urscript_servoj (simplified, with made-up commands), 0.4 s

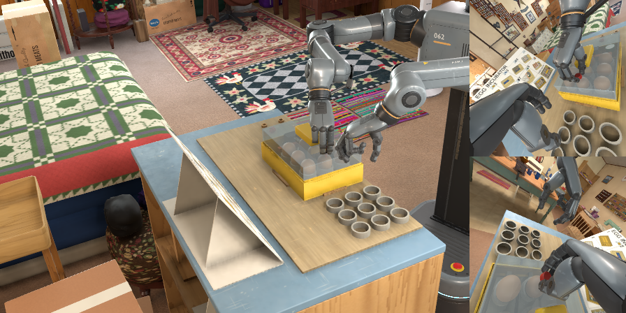R joints 69 60 -63 102 78 -54 16, 645 -101 919, 0 1 -100, 74 67 0, 13, tips 16 31 124, 25 61 125, 6 60 125, -14 43 56. L joints 95 49 -85 77 113 -50 -14, 696 53 973, 0 0 -100, -56 83 0, 51, tips 17 -13 124, 27 -80 124, 6 -80 125, -13 -40 67. Torso joints 562. Base. Camera 1677 761 1704, -54 -67 -51, -74 66 -9
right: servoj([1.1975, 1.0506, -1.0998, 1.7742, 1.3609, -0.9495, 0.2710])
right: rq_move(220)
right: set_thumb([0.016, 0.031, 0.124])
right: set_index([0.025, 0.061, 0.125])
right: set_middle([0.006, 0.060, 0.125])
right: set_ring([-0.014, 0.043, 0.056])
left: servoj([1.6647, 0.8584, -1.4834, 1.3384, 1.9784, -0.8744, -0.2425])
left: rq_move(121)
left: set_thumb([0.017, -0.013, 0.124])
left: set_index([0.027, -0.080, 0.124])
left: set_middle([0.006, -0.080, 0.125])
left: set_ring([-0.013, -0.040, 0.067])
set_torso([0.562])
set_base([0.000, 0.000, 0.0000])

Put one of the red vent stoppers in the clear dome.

right: servoj([1.1968, 1.0507, -1.1001, 1.7739, 1.3604, -0.9484, 0.2707])
right: rq_move(206)
right: set_thumb([0.016, 0.028, 0.124])
right: set_index([0.025, 0.064, 0.125])
right: set_middle([0.006, 0.063, 0.125])
right: set_ring([-0.013, 0.042, 0.057])
left: rq_move(122)
left: set_index([0.026, -0.080, 0.124])
